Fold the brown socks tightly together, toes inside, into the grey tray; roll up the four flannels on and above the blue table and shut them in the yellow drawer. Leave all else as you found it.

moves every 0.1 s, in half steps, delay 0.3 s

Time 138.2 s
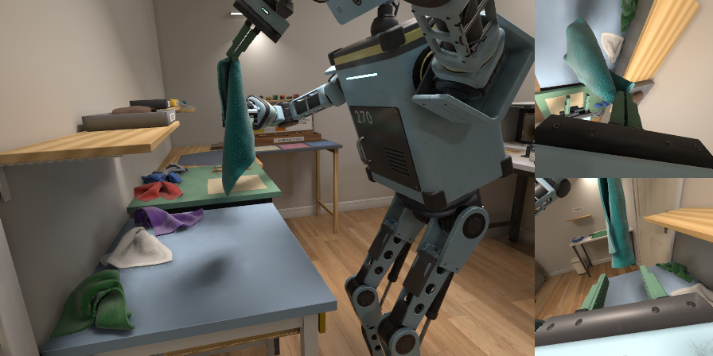C515 R477522474505519402400497494056e516521592 L480480430433572517426438474003e551462355

hold
R503496495500498500500
R504490489502496500495
R506482483506496499500
R506478479506494499493
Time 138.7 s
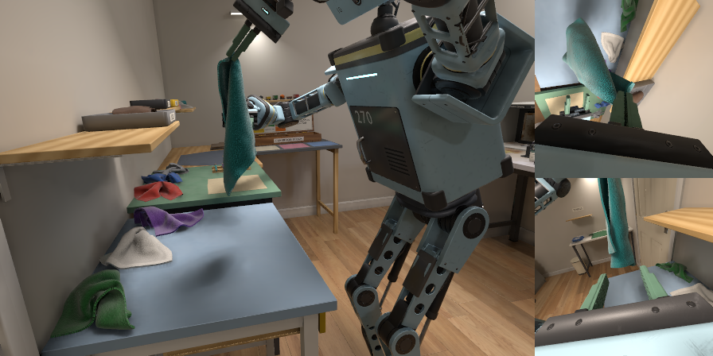C515 R477522474505519402400497494056e516521592 L480480430433572517426438474003e551462355

R509478475506492499500
R510482473508492500497
R510482473508492500500
R508484473508492500496
R508486471508492500500
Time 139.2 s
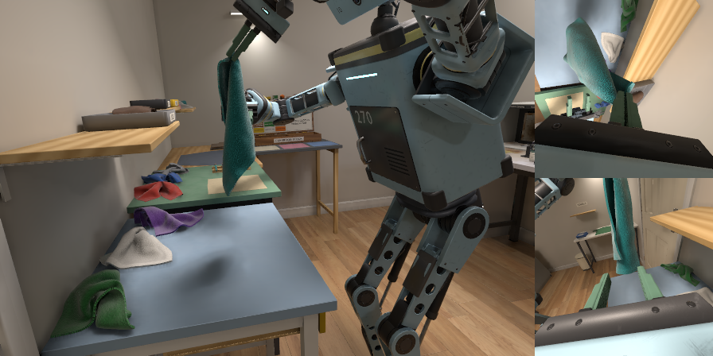C515 R479517468511524404401498488045e512518588 L480480430433572517426438474003e551462355

R510490469511492498497
R511494468511492498500e476478468
R511496468508492500500e478480469
R511500468506494501500
R509506467
